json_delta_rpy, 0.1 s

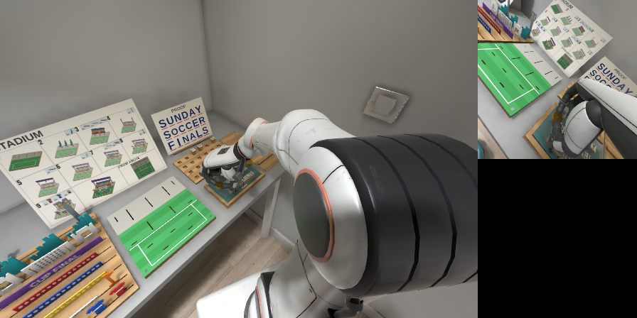R 476 8 39, -1 1 -100, 76 65 0, 7, tips 23 45 154, 27 86 155, 9 62 95, -14 58 84, -30 58 77. Camera 16 125 637, 66 -27 -70, -38 -92 0

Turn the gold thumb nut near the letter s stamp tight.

{"arm": {"position": {"x": -0.3, "y": -0.1, "z": -0.4}, "rotation": {"roll": -0.1, "pitch": 0.0, "yaw": -5.8}, "grip": 0.00, "middle": {"middle_x": 0.0, "middle_y": 0.5, "middle_z": -1.4}, "little": {"little_x": -0.3, "little_y": 0.4, "little_z": -1.0}}}
